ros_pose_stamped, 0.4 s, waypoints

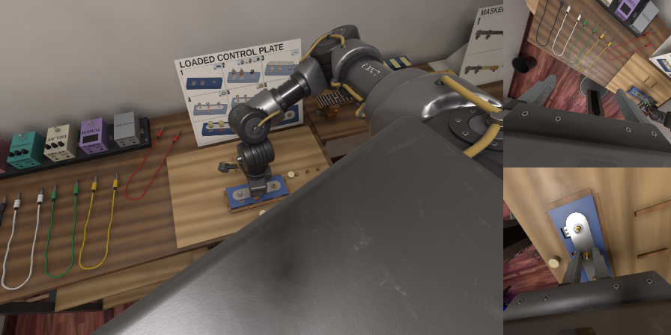R 357 -230 56, 0 0 -100, 91 -42 0, 21. L 577 261 500, 0 0 -100, 0 -100 0, 110. Head -36 60. Camera 105 -39 746, 40 -29 -87, -58 -81 0
right_pose: {position: {x: 0.3568, y: -0.2304, z: 0.0561}, orientation: {x: 0.842, y: 0.539, z: 0.001, w: 0.001}}
right_gripper: {position: 0.0213}
left_pose: {position: {x: 0.5771, y: 0.2610, z: 0.4996}, orientation: {x: 1.000, y: 0.000, z: 0.000, w: 0.000}}
left_gripper: {position: 0.1100}
head: {pan: -0.621, tilt: 1.051}

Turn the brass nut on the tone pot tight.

right_pose: {position: {x: 0.3574, y: -0.2310, z: 0.0560}, orientation: {x: 0.501, y: 0.866, z: 0.001, w: 0.000}}
left_pose: {position: {x: 0.5767, y: 0.2612, z: 0.4997}, orientation: {x: 1.000, y: 0.000, z: 0.000, w: 0.000}}
